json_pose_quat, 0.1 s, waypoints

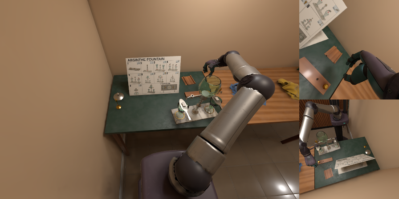R 698 -351 190, 5 -15 -99, 96 26 1, 29, tips 15 25 125, 24 69 125, 6 69 125, -10 40 66, -22 39 59. Base. Camera 19 146 795, 60 -5 -80, -8 -100 0
{"arm": {"position": [0.698, -0.351, 0.190], "rotation": [0.063, 0.606, 0.792, -0.044], "gripper": 0.029, "thumb": [0.015, 0.025, 0.125], "index": [0.024, 0.069, 0.125], "middle": [0.006, 0.069, 0.125], "ring": [-0.010, 0.040, 0.066], "little": [-0.022, 0.039, 0.059]}, "base": [0.000, 0.000, 0.000]}

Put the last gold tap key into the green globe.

{"arm": {"position": [0.662, -0.371, 0.124], "rotation": [0.077, 0.604, 0.791, -0.056], "thumb": [0.015, 0.026, 0.124], "index": [0.024, 0.070, 0.125], "little": [-0.021, 0.039, 0.059]}}
